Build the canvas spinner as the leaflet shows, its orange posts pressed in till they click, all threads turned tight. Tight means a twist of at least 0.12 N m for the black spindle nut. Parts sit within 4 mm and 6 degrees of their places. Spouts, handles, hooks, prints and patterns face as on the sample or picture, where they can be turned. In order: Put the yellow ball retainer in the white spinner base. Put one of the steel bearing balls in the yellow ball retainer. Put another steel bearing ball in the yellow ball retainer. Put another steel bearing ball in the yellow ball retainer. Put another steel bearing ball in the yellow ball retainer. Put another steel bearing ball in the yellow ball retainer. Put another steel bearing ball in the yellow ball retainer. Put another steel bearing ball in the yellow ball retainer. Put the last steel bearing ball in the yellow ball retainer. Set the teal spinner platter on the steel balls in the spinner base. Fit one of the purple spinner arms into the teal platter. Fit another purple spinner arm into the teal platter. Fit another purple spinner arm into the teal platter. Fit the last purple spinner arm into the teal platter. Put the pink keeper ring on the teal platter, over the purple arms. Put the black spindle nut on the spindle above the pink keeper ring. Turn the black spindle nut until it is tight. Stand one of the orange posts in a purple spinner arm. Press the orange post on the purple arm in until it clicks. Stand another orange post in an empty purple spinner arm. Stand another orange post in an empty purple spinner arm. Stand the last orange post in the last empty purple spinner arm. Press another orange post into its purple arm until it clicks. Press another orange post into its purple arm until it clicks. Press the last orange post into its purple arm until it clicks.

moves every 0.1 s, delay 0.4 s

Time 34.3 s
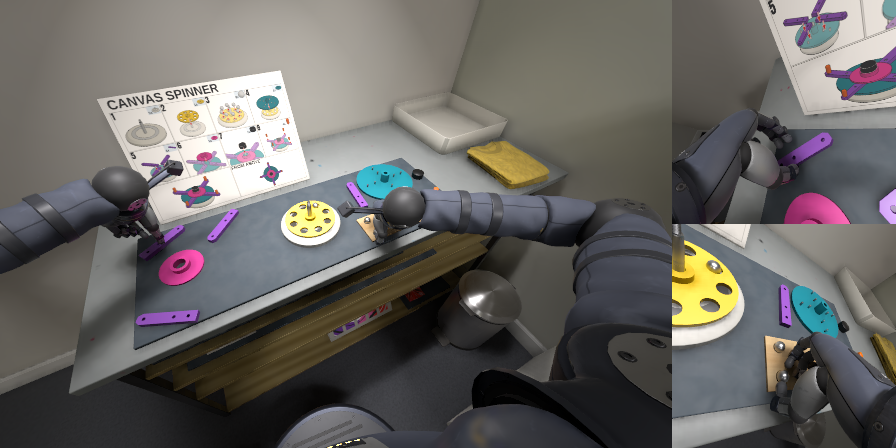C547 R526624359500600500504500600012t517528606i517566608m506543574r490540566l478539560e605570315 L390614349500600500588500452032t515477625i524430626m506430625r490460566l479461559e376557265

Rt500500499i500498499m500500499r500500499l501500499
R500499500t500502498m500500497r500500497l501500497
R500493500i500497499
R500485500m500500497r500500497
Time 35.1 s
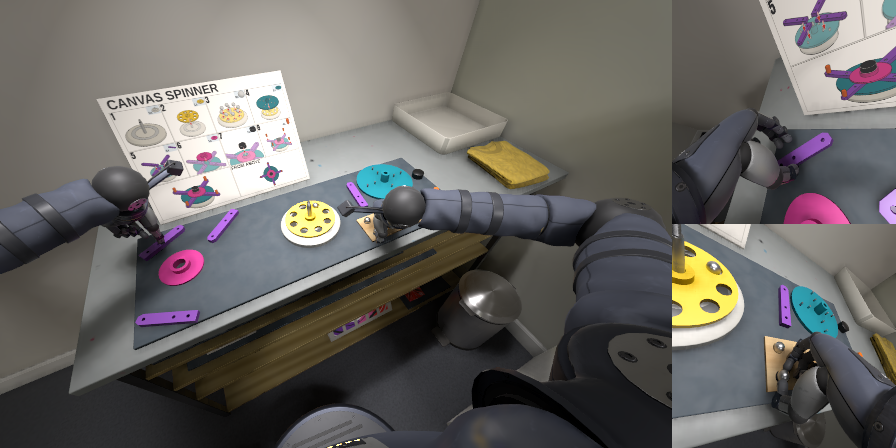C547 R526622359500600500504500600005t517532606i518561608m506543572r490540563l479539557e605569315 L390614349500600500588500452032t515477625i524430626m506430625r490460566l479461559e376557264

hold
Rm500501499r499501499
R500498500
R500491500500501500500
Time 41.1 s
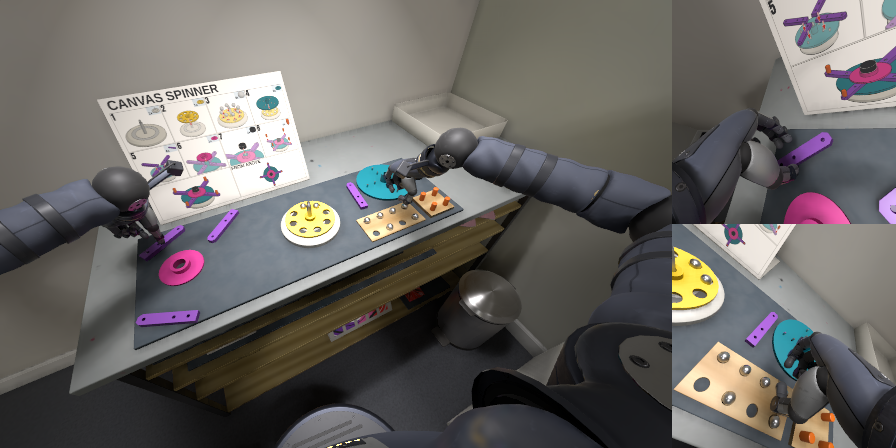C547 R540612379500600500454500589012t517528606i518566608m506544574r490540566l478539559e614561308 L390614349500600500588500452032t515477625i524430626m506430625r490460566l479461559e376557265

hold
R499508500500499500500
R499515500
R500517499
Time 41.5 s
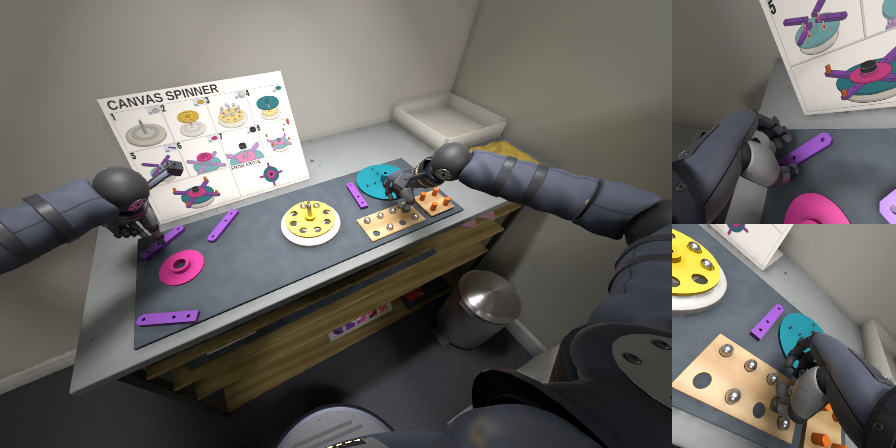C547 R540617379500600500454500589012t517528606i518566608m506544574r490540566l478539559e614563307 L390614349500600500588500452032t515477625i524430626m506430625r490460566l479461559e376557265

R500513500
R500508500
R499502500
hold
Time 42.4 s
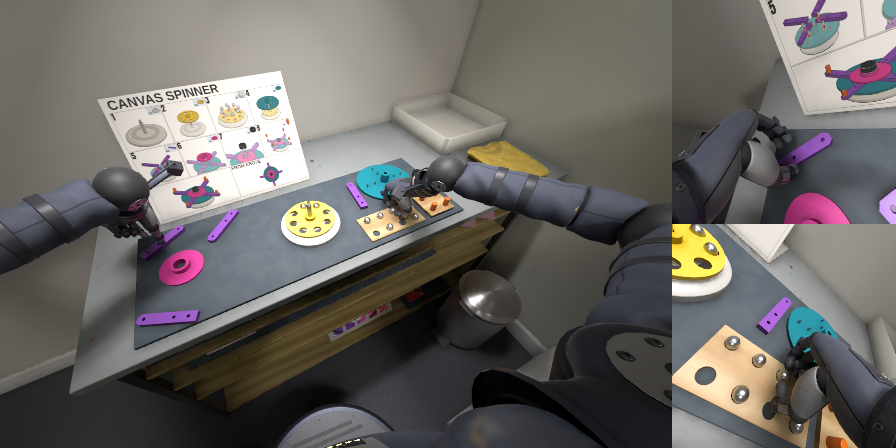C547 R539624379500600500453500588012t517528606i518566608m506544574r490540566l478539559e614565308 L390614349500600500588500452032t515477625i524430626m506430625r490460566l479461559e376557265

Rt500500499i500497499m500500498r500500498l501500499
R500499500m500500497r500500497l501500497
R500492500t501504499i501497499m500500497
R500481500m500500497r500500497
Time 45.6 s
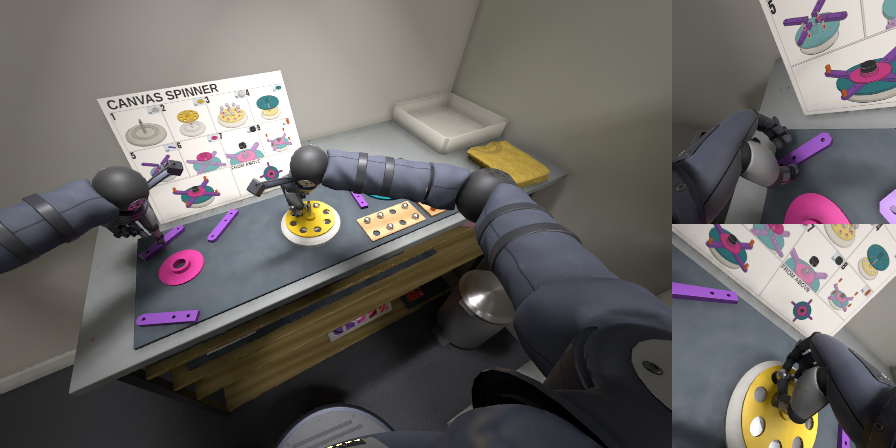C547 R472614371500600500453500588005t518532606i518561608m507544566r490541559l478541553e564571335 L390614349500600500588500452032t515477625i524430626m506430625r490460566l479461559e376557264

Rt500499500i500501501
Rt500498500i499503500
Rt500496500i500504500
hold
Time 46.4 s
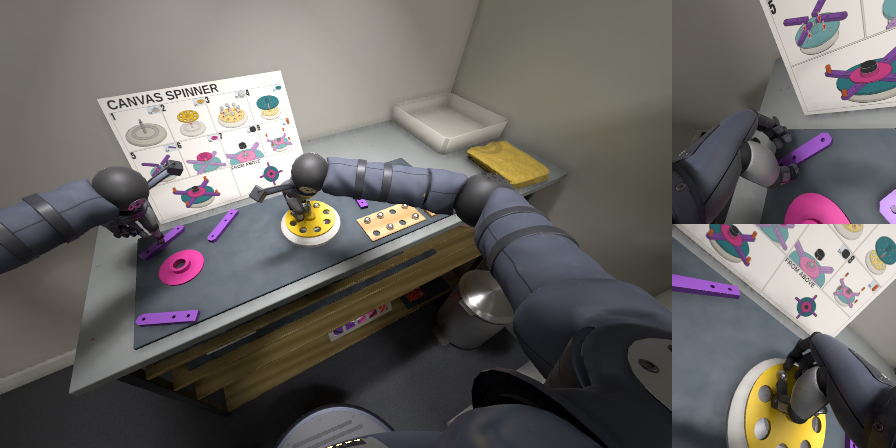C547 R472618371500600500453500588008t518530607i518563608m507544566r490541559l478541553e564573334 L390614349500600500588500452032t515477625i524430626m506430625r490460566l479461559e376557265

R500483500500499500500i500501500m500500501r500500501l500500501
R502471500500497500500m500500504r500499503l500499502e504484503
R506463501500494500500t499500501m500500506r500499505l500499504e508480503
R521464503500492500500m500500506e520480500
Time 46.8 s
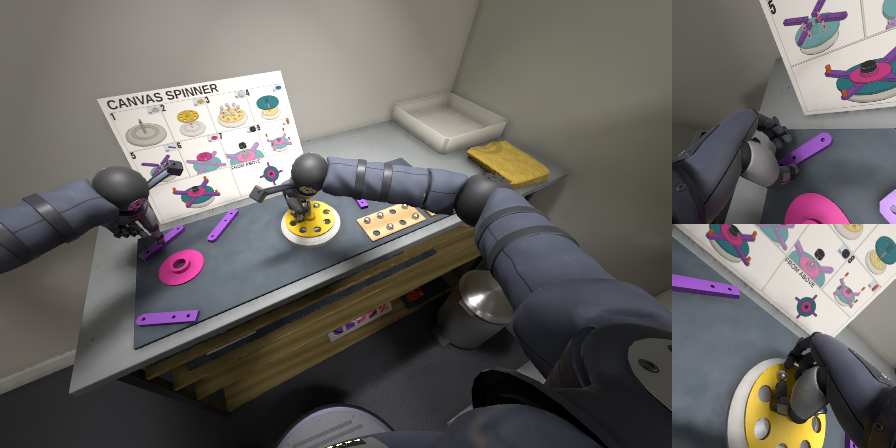C547 R472618371500600500453500588012t518528606i517566608m507544566r490541559l478541553e564573334 L390614349500600500588500452032t515477625i524430626m506430625r490460566l479461559e376557265

R536472506500491500500l501499504
R547484508500491500500r500500502l500500502
R552495508499492500500m500500501
R554500508499492500500l500500501
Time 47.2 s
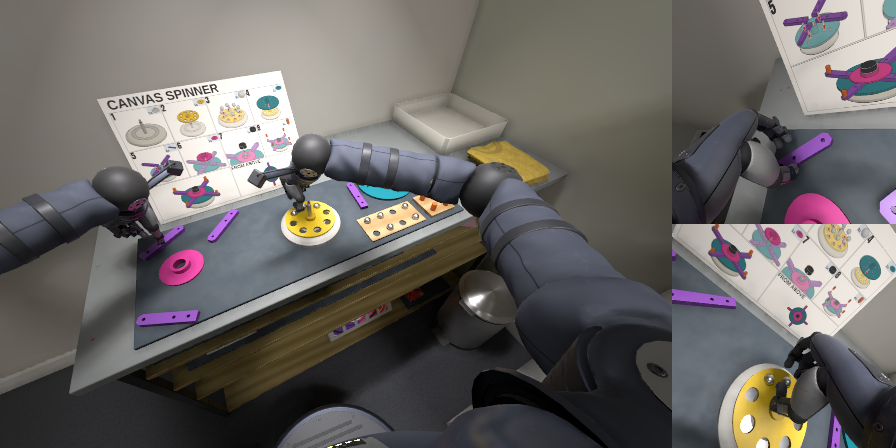C547 R473606371500600500449500586012t518528606i517566608m507544570r490540562l478540555e565567335 L390614349500600500588500452032t515477625i524430626m506430625r490460566l479461559e376557265

R553500509500492500500
R553500509500492500500
R553500509500492500500e537493476
R553501509499492500500
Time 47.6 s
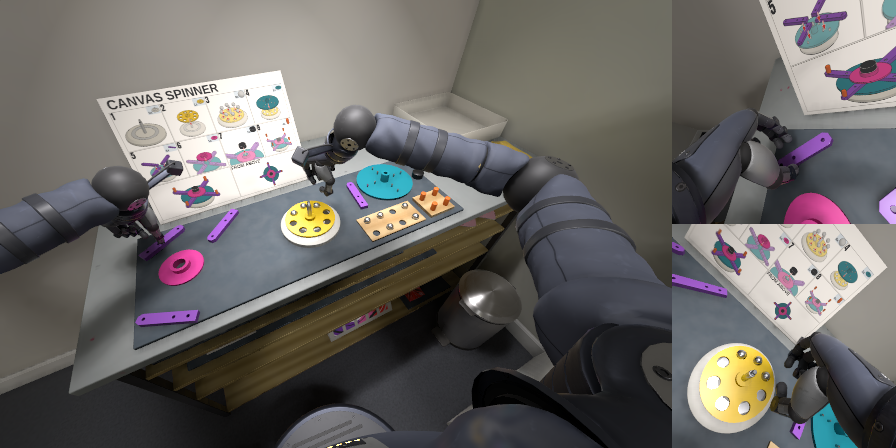C547 R491599374500600500438500579012t517528607i517567608m507544573r490540565l478539559e583563331 L390614349500600500588500452032t515477625i524430626m506430625r490460566l479461559e376557264

R553500509499493500500
R553500509500493499500
R552501509500492499500
R546511507500493500500
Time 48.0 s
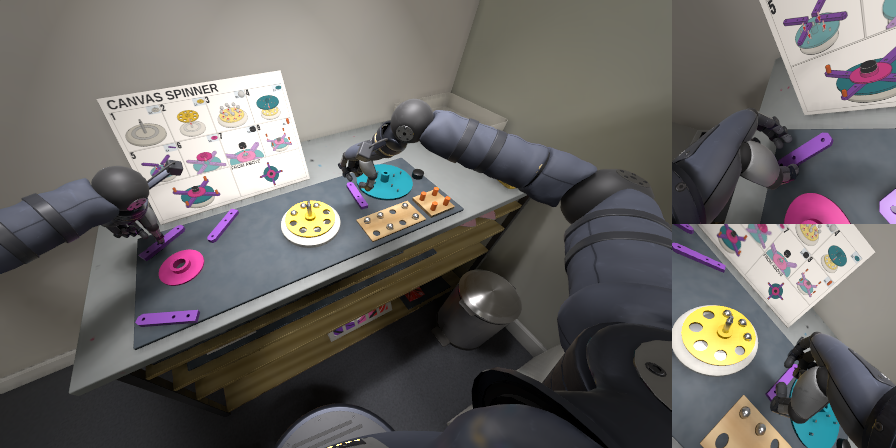C547 R518599379500600500428499570012t517528607i517567608m507544574r490540566l478539560e604560318 L390614349500600500588500452032t515477625i524430626m506430625r490460566l479461559e376557264

R537522506500494500500
R523531504
R510534502
R502530500
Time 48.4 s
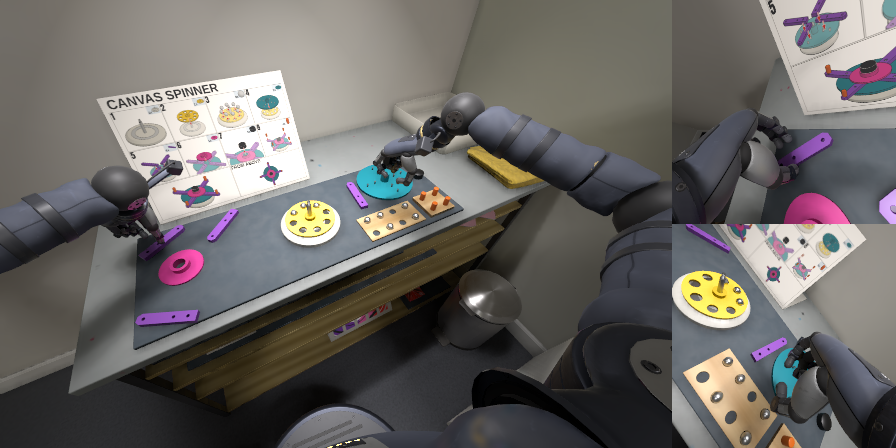C547 R538599382500600500422500562012t517528607i517567608m507544574r490540566l478539560e612559311 L390614349500600500588500452032t515477625i524430626m506430625r490460566l479461559e376557265

R500522500
R500511500
hold
hold
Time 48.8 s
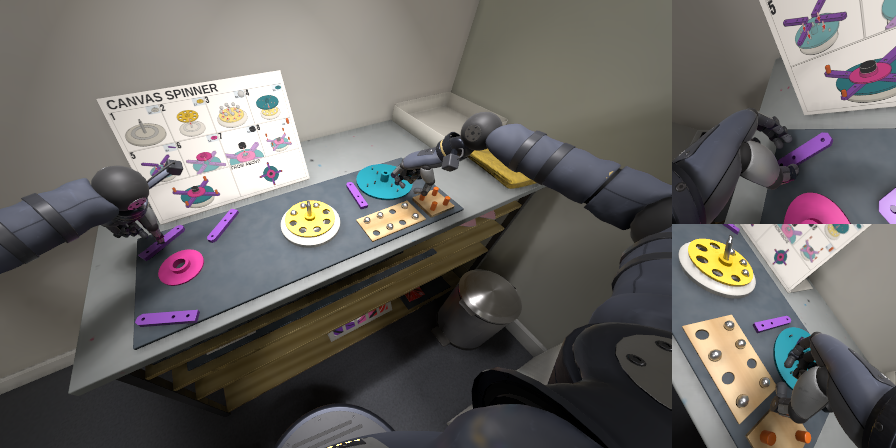C547 R549611384500600500419500558012t517528607i517567608m507544574r490540566l478539560e615562307 L390614349500600500588500452032t515477625i524430626m506430625r490460566l479461559e376557264

R500500499500499500500
R500500500
R499502500
R498507500
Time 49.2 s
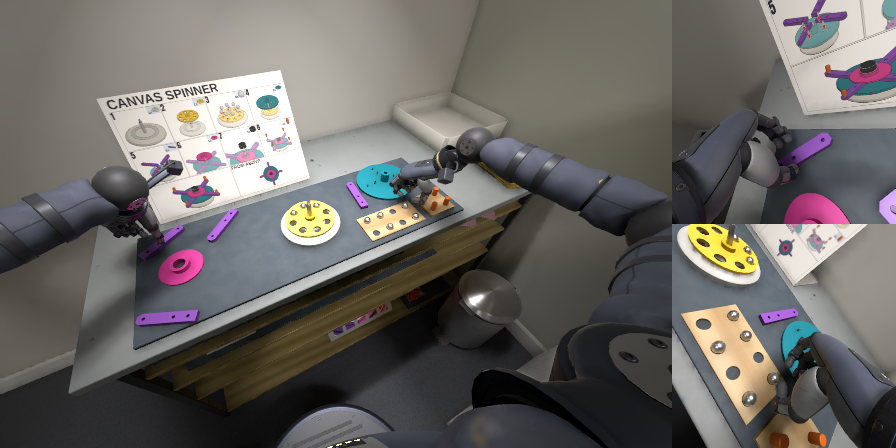C547 R549617384500600500419500558012t517528607i517567608m507544574r490540566l478539560e614563307 L390614349500600500588500452032t515477625i524430626m506430625r490460566l479461559e376557264

R498511500e499499501
R499512500
R499511500
R500510499
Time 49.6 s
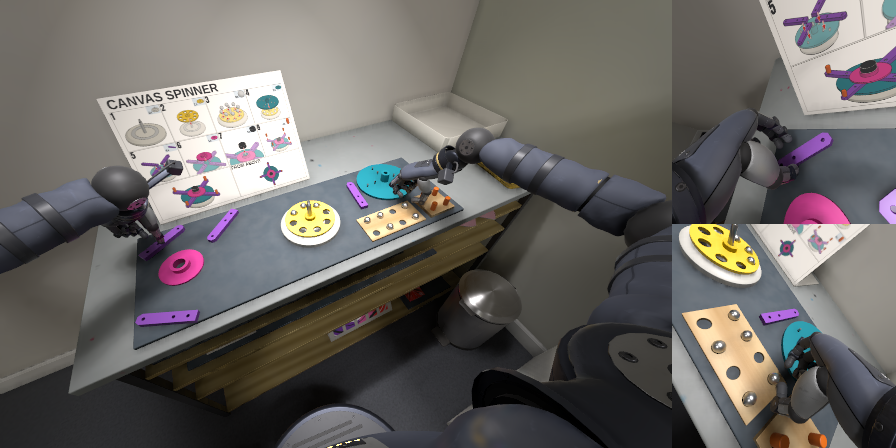C547 R548618384500600500418500558012t517528607i517567608m507544574r490540566l478539560e614564307 L390614349500600500588500452032t515477625i524430626m506430625r490460566l479461559e376557265

R500507500
hold
hold
Rt500504500i500496500
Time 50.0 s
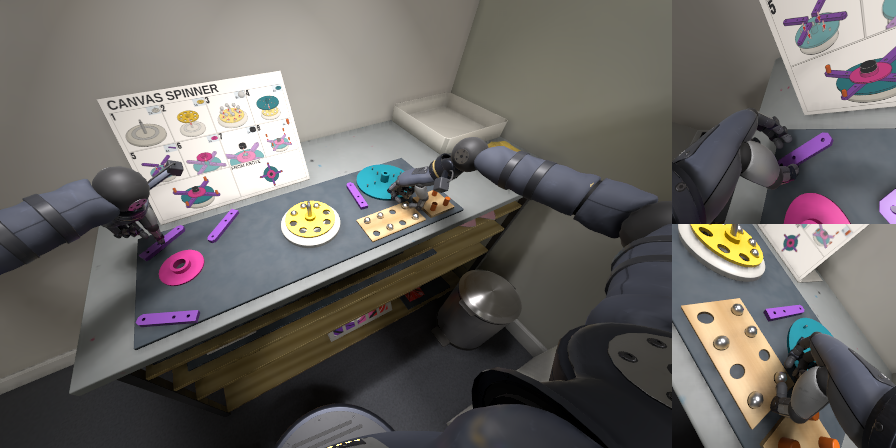C547 R548623384500600500418500557012t517528607i517567608m507544574r490540566l478539560e614565308 L390614349500600500588500452032t515477625i524430626m506430625r490460566l479461559e376557265

Rt500505500i500495500
hold
Rt501500500i500495500
Rt500497499i500495500
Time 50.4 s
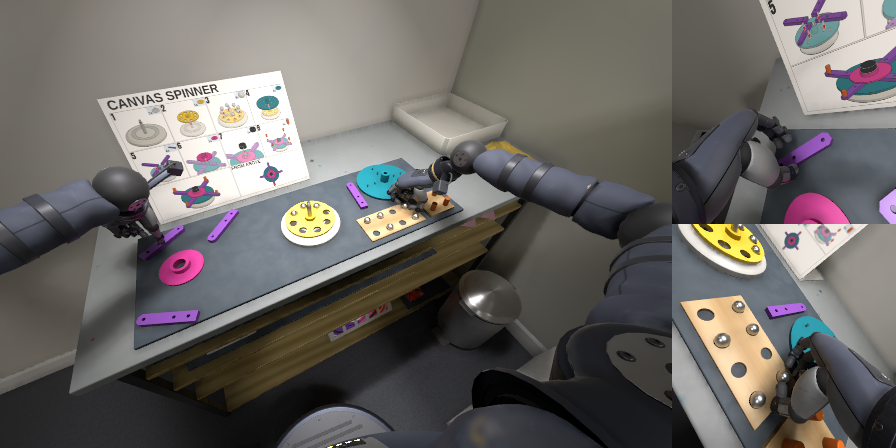C547 R548624384500600500418500558012t517528607i517566608m507544574r490540566l478539560e614565308 L390614349500600500588500452032t515477625i524430626m506430625r490460566l479461559e376557265

Rt500499499i500499499
Rt500502498i500499498m500500498r500500498l501500498
Rm500500497r500500497
R500498500t500504499i500498499l501500497
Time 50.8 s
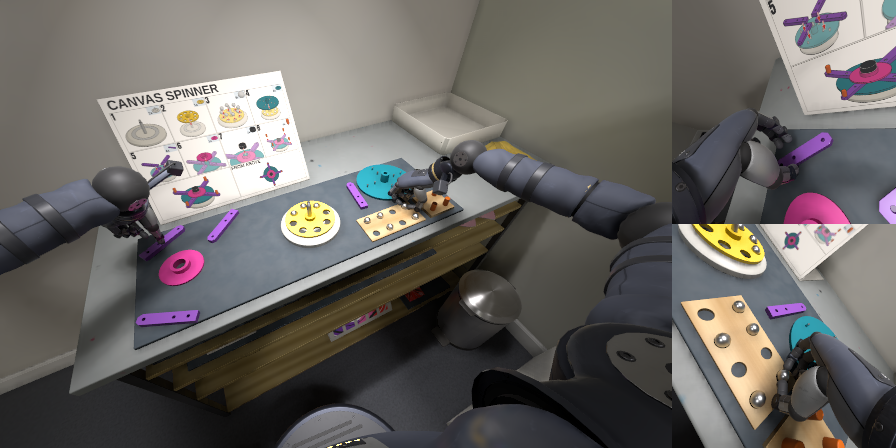C547 R548624384500600500418500558007t517531607i518561608m507544574r490540566l478539560e614565308 L390614349500600500588500452032t515477625i524430626m506430625r490460566l479461559e376557265

R500491500m500500497r500500497
R500482500m500500497r500500497l500500498
R500469499500498500500i500497499m500500497l500500498
R498458499500497500500m500500497r500501498l500501498
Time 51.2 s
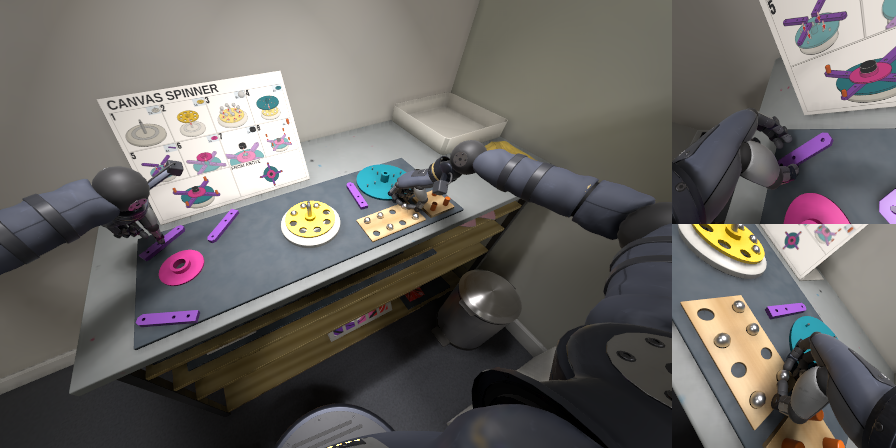C547 R548624384500600500418500557006t517531606i518561607m507544571r490540563l479539557e614565308 L390614349500600500588500452032t515477625i524430626m506430625r490460566l479461559e376557265

R491452497500496500500i501496499
R480455494500495500500
R465470490500495500500r499501499l500501499
R453487487500495500500
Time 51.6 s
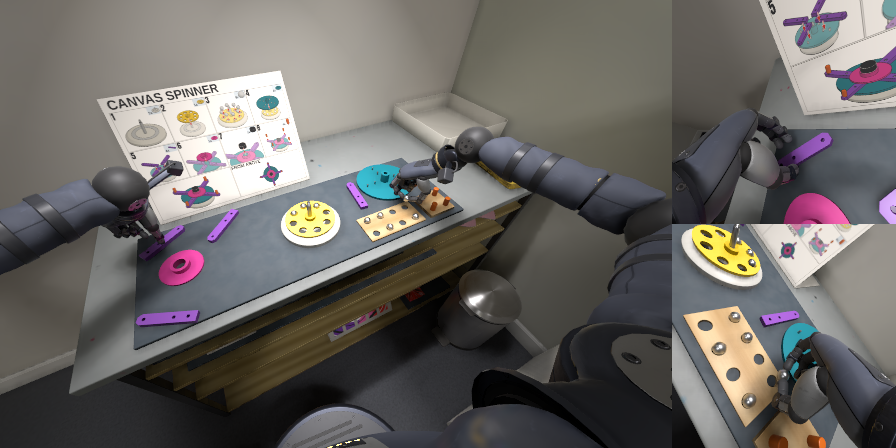C547 R548614384500600500417500556005t517532606i518561607m507544568r490540561l479539555e614563307 L390614349500600500588500452032t515477625i524430626m506430625r490460566l479461559e376557264

R447497485500496500500e481501519
R446499485500496500500e479499520
R447499485500496500500e475503521
R447500484500496500500e472505521
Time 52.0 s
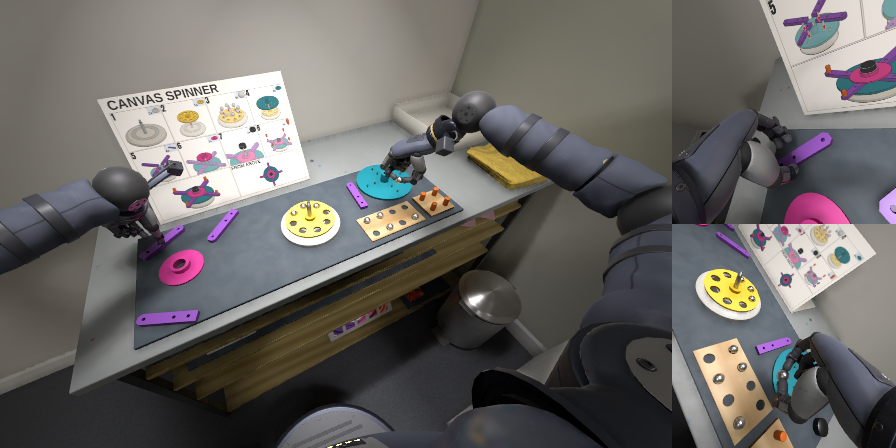C547 R537598381500600500413500550005t517532606i518560608m507544567r490541560l479541554e612560311 L390614349500600500588500452032t515477625i524430626m506430625r490460566l479461559e376557265

R447501484500496500500e469505521
R446500485500496501500e466503521
R446500485500496501500e464502520
R447500485500496500500
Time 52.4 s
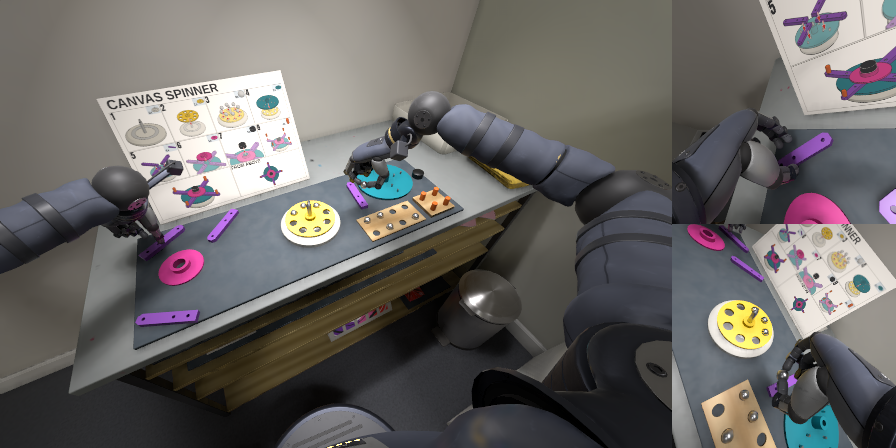C547 R514598374500600500411500545005t517532606i518560608m507544567r490542559l478541554e602561320 L390614349500600500588500452032t515477625i524430626m506430625r490460566l479461559e376557265

R450505485500496500500
R454511486500496500500
R467523490
R481532494501499501500
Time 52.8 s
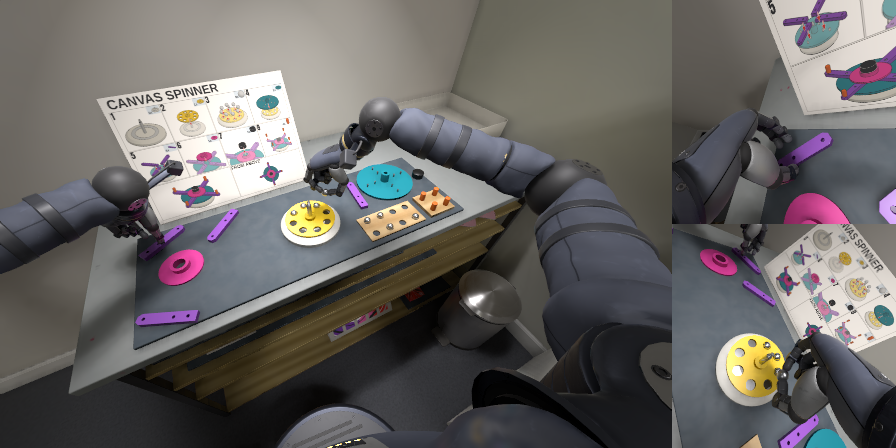C547 R487598367500600500408500538005t517532606i518560608m507544567r490542559l478541554e583562331 L390614349500600500588500452032t515477625i524430626m506430625r490460566l479461559e376557264

R494531498
R499522499
R501512500
hold
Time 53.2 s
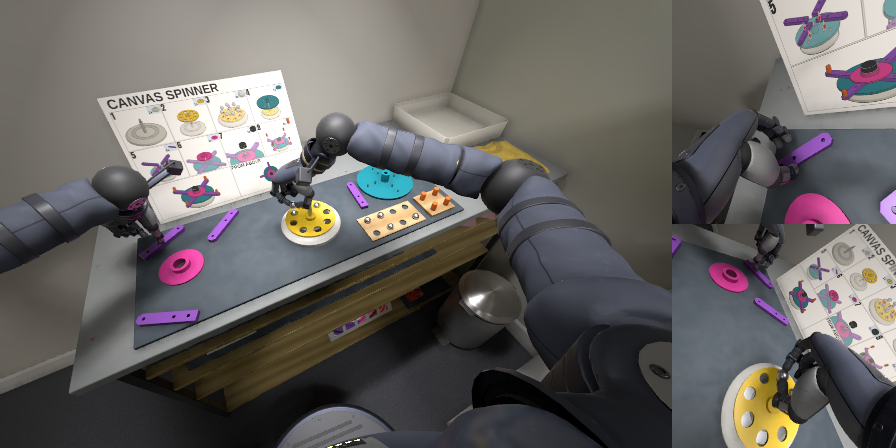C547 R473607362501600500406501535005t517532606i518560608m507544567r490542559l478541554e572567334 L390614349500600500588500452032t515477625i524430626m506430625r490460566l479461559e376557265

R500500500
hold
R500500500
R500504500e498498501
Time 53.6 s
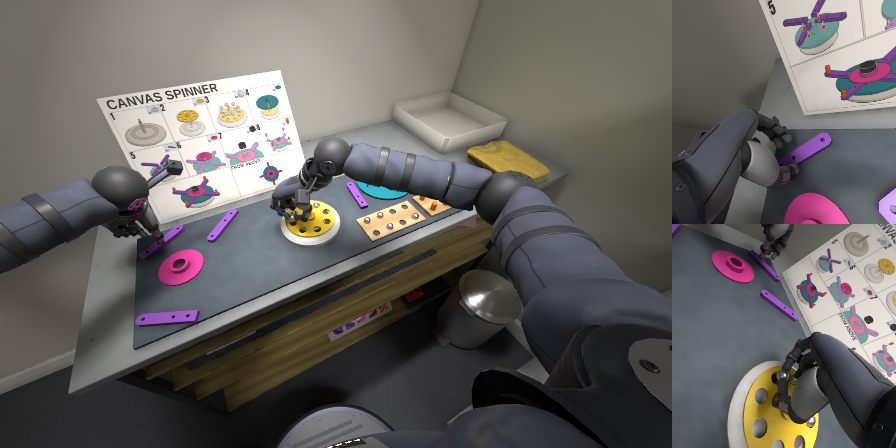C547 R472613362500600500406500535005t517532606i518560608m507544567r490542559l478541554e572571333 L390614349500600500588500452032t515477625i524430626m506430625r490460566l479461559e376557264

R499509501
R499509501
R500508500
R500504500t500501500i500499500
Rt500499500i500501500
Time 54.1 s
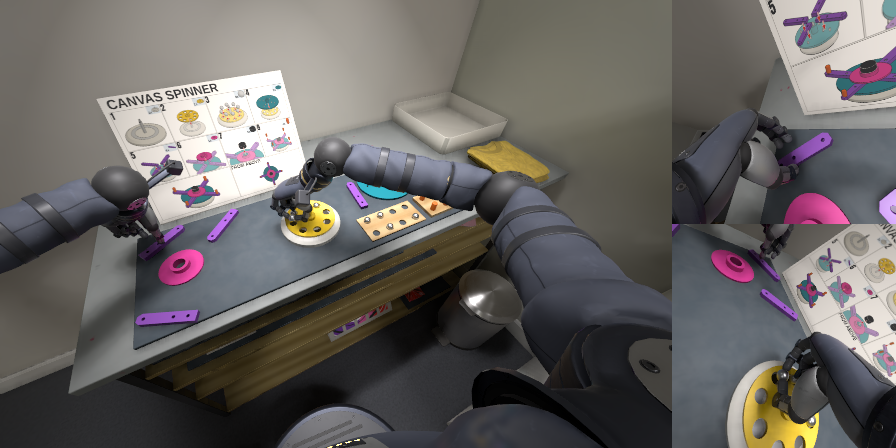C547 R472614362500600500406500535005t517532606i518560608m507544567r490542559l478541554e572570333 L390614349500600500588500452032t515477625i524430626m506430625r490460566l479461559e376557265

Rt500497500i500502500
Rt500496500i500503499
Ri500503500
Rt500499500i499503500m500500503r500500502l500500502
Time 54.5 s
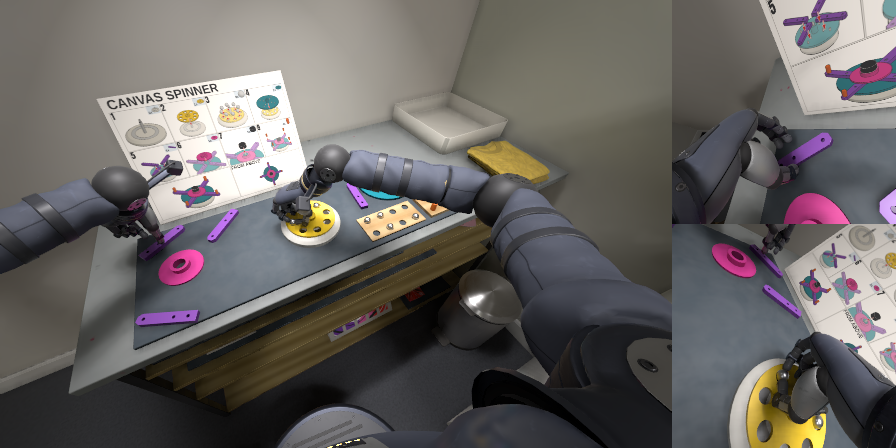C547 R472617362500600500406500535005t517532606i518561608m507544567r490542559l478541554e572572333 L390614349500600500588500452032t515477625i524430626m506430625r490460566l479461559e376557264

Rm500500505r500501503l500500503
R500499500m500500506r500500504l501498505
R500493500l501498503
R501485500500501500500m500500503r500500502l501499503
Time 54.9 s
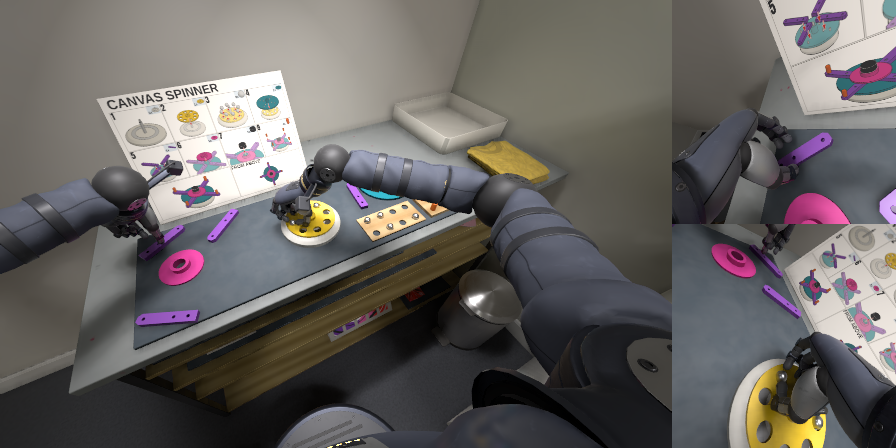C547 R472617362500600500406500535011t517528607i518564608m507544567r490542559l478541554e571572333 L390614349500600500588500452032t515477625i524430626m506430625r490460566l479461559e376557265

R503475500500506500500r500500502
R506468501500512500500t500499500i500501500l500500501
R514470502500516500500r500499501
R524477503499517500500r500499501
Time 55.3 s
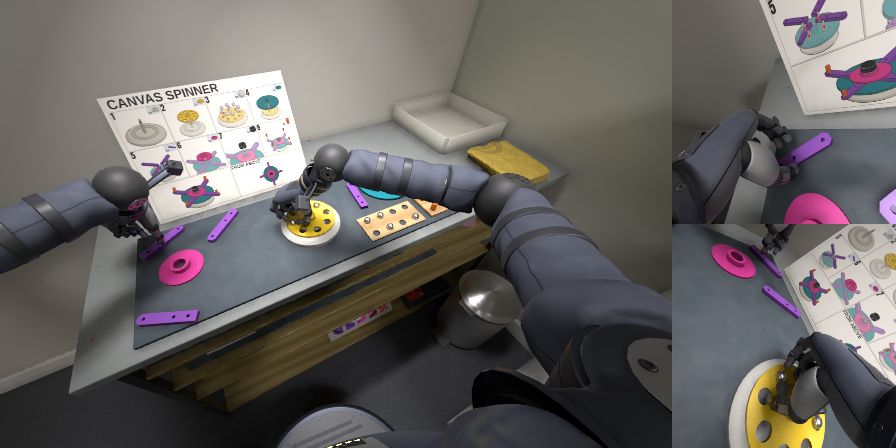C547 R472616362500600500406500535011t517528606i517565608m507543573r490541563l479539558e571571333 L390614349500600500588500452032t515477625i524430626m506430625r490460566l479461559e376557264

R535486505499518500500
R543494507500518499500e532492489
R547498507500517499500e534494486
R548499507500517500500e535495483
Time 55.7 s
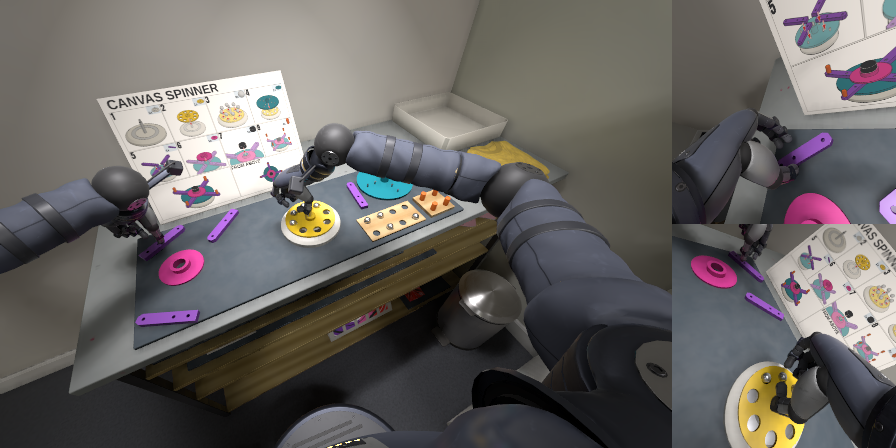C547 R476603363500600500414500552012t517528606i517566608m507543574r490541565l478539559e577565333 L390614349500600500588500452032t515477625i524430626m506430625r490460566l479461559e376557265

R548501507500518500500e535496481
R548501507500518500500
R545508506500516499500
R539516506500514499500
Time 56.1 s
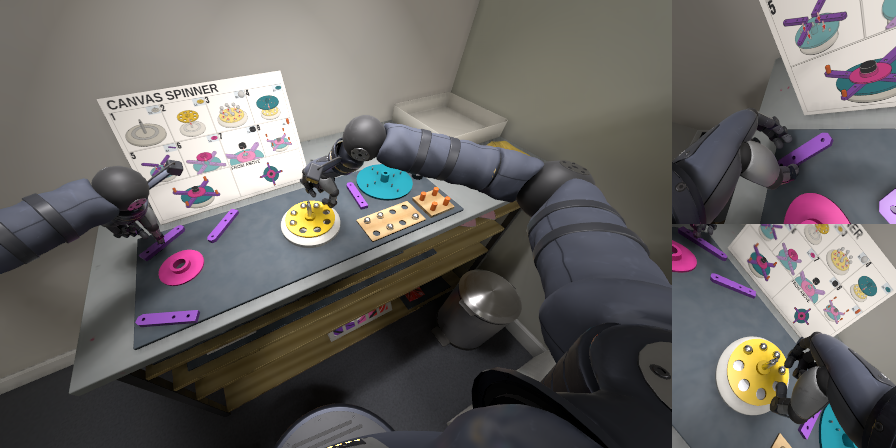C547 R492601366500600500429500570013t517527606i517566608m507543574r490540566l478539559e587563329 L390614349500600500588500452032t515477625i524430626m506430625r490460566l479461559e376557264

R526526504500509500500
R514532502500505500500
R505529501
R501520500
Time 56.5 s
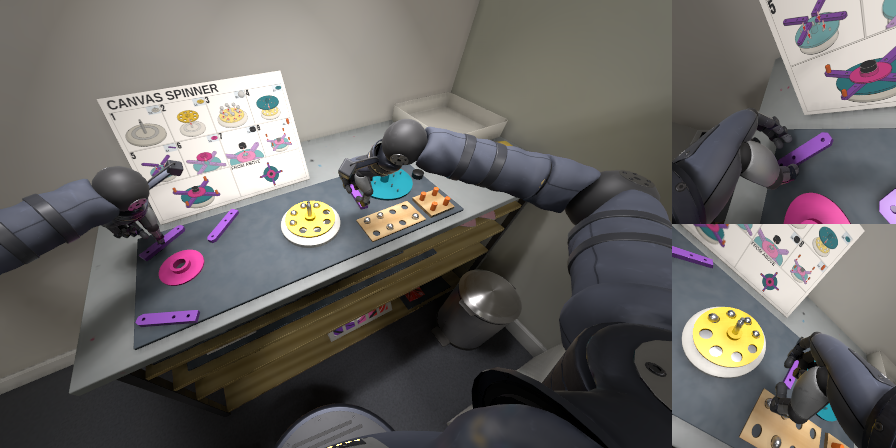C547 R513602369500600500449500586013t517527606i517566608m507543574r490540566l478539559e601562320 L390614349500600500588500452032t515477625i524430626m506430625r490460566l479461559e376557265

R499510499
R500503500
hold
hold
